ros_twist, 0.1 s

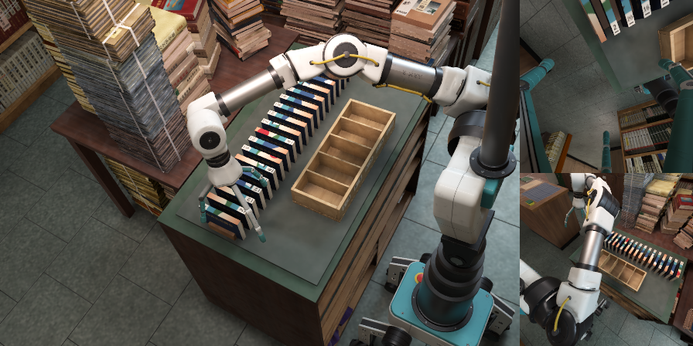R 518 255 250, -21 10 -97, -83 -55 12, 175, tips 0 -110 191, 95 55 191, -95 55 191. Base. Camera -18 717 1397, 40 -42 -81, -84 -52 -15

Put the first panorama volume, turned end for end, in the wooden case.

twist: {linear: {x: 0.213, y: 0.024, z: -0.103}, angular: {x: 0.07, y: 0.05, z: -1.75}}
gripper: {position: 0.175}
thumb: {thumb_x: 0.000, thumb_y: 0.000, thumb_z: 0.000}
index: {index_x: 0.000, index_y: 0.000, index_z: 0.000}
middle: {middle_x: 0.000, middle_y: 0.000, middle_z: 0.000}
cmd_vel: {linear: {x: 0.000, y: 0.000}, angular: {z: 0.00}}
